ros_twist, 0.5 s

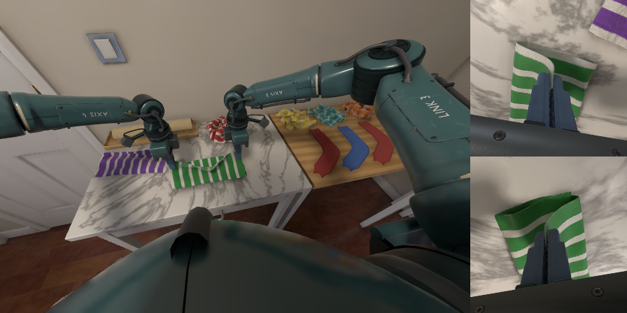R 485 -103 924, -11 0 -99, -99 0 11, 2. L 482 131 925, -10 -1 -100, 100 0 -10, 2. Base. Head -11 49. Camera 106 -16 1354, 65 -13 -75, -20 -98 0

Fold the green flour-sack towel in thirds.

right_twist: {linear: {x: 0.052, y: 0.003, z: -0.047}, angular: {x: 0.01, y: 0.24, z: 0.00}}
right_gripper: {position: 0.003}
left_twist: {linear: {x: 0.052, y: -0.001, z: -0.049}, angular: {x: -0.01, y: 0.25, z: 0.00}}
left_gripper: {position: 0.003}
cmd_vel: {linear: {x: 0.000, y: 0.000}, angular: {z: 0.000}}
head: {pan: 0.00, tilt: 0.00}
